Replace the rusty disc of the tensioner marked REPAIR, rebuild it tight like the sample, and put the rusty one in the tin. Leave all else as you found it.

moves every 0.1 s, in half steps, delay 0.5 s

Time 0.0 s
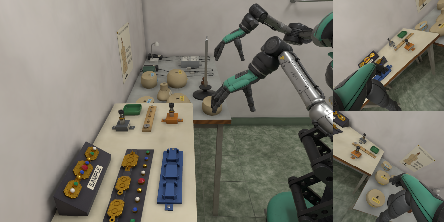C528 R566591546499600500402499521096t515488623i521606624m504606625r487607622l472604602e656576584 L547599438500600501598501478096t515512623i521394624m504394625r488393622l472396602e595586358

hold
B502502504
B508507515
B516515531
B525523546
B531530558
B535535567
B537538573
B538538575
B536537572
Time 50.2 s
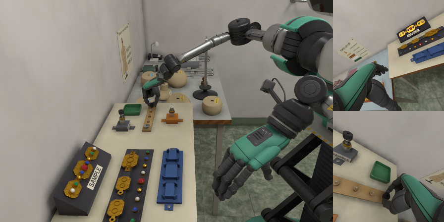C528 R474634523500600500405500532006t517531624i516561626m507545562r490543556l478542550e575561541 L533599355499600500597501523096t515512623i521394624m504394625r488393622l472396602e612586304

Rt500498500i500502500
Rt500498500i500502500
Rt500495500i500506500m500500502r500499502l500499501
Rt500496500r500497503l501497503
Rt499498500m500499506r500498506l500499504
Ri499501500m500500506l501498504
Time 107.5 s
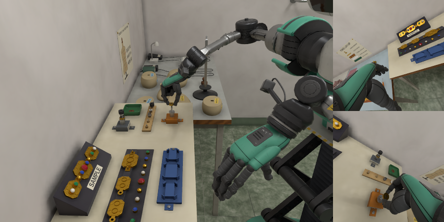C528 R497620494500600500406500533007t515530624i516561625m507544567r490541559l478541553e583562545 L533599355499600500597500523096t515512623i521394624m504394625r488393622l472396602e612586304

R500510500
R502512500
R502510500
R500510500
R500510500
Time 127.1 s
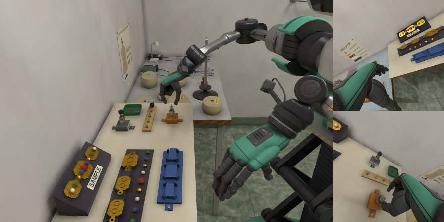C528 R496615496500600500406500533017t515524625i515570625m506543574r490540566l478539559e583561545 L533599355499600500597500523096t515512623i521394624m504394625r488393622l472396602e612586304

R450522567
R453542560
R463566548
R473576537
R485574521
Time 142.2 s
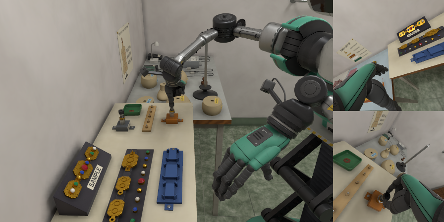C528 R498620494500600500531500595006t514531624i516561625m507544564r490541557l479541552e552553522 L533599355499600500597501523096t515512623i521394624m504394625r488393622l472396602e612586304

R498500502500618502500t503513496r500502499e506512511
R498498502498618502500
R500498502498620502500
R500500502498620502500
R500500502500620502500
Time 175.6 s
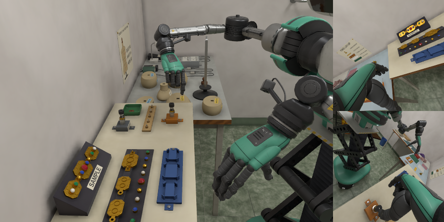C528 R505600491500600501537501407047t515505624i515589626m506544574r490540566l479539560e570557539 L533599355499600500597501523096t515512623i521394624m504394625r488393622l472396602e612586304

hold
hold
hold
hold
hold
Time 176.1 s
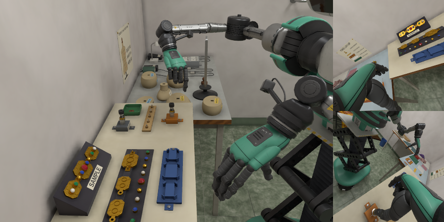C528 R506598490500600500537500407047t515505624i515589626m506544574r490540566l479539560e571557539 L533599355499600500597500523096t515512623i521394624m504394625r488393622l472396602e612586304

hold
hold
hold
hold
hold
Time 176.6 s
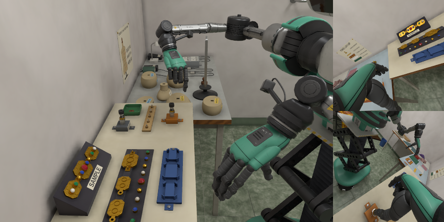C528 R506598490500600500537500407047t515505624i515589626m506544574r490540566l479539560e571557539 L533599355499600500597500523096t515512623i521394624m504394625r488393622l472396602e612586304

done
